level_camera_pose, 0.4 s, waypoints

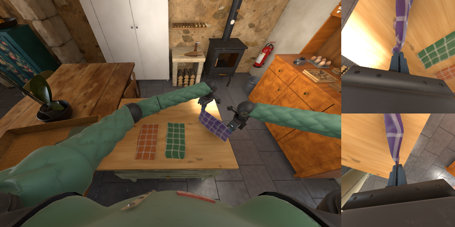R 390 661 399, 0 100 0, 81 0 59, 2. L 245 664 594, 0 100 0, -81 0 -58, 2. Base. Head 0 50. Camera 1609, 0 77 64, 100 0 0
R597665350500600500581500559002 L561666398500600500419500442002 B500500500 E500500

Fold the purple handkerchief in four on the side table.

R594665337500600500594500535000 L574666393500600500406500466000 B499500500
